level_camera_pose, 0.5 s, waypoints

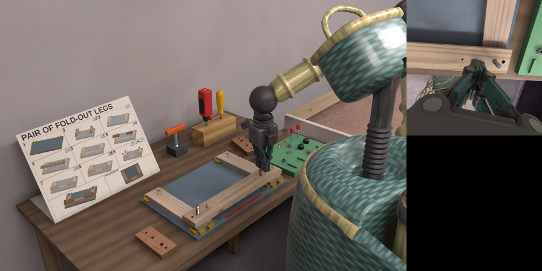R 156 759 1243, 0 100 1, 87 -1 50, 0. Camera 862, -2 46 89, 100 5 0
R539690561500600501587499550000

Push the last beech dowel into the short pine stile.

R539694561500600501587499550000
